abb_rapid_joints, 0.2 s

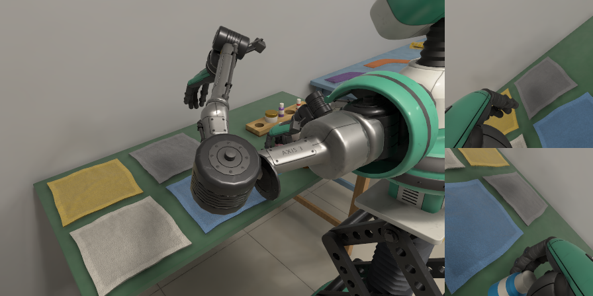R joints 55 15 -75 120 19 -100 69, 363 88 127, 0 0 -100, 97 25 0, 25, tips 15 25 124, 23 66 125, 6 64 125, -9 40 60, -21 40 54. L joints 84 84 -55 129 78 -83 44, 427 289 331, 0 0 -100, -100 0 0, 96, tips 15 12 123, 21 -106 124, 4 -106 125, -13 -107 122, -28 -104 102. Torso joints 284. Base. Camera -214 737 694, 68 -51 -53, -62 -79 -4
T_ROB_R: MoveAbsJ [54.8,14.6,-75.0,119.7,19.4,-99.8,69.2], vmax, fine, tool0;
T_ROB_R: g_MoveTo 24.8;
T_ROB_R: Set_thumb [15.2,25.1,124.3];
T_ROB_R: Set_index [23.4,65.7,125.4];
T_ROB_R: Set_middle [6.4,64.2,125.4];
T_ROB_R: Set_ring [-9.4,39.8,60.1];
T_ROB_R: Set_little [-20.8,39.7,54.1];
T_ROB_L: MoveAbsJ [83.8,83.7,-55.0,128.7,78.0,-83.0,44.0], vmax, fine, tool0;
T_ROB_L: g_MoveTo 96.0;
T_ROB_L: Set_thumb [15.1,12.0,123.1];
T_ROB_L: Set_index [21.1,-105.7,124.2];
T_ROB_L: Set_middle [4.0,-106.2,125.3];
T_ROB_L: Set_ring [-12.5,-106.9,121.5];
T_ROB_L: Set_little [-28.1,-104.4,102.2];
Set_torso [284.1];
Set_base [0.0,0.0,0.0];

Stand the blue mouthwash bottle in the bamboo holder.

T_ROB_R: MoveAbsJ [58.7,13.3,-70.5,121.9,24.8,-105.4,68.2], vmax, fine, tool0;
T_ROB_R: g_MoveTo 9.5;
T_ROB_R: Set_thumb [16.3,40.6,120.3];
T_ROB_R: Set_index [22.5,58.8,123.5];
T_ROB_R: Set_middle [6.4,57.3,122.3];
T_ROB_R: Set_ring [-9.5,39.9,58.6];
T_ROB_R: Set_little [-20.7,40.2,52.0];
Set_base [0.0,-0.2,0.0];
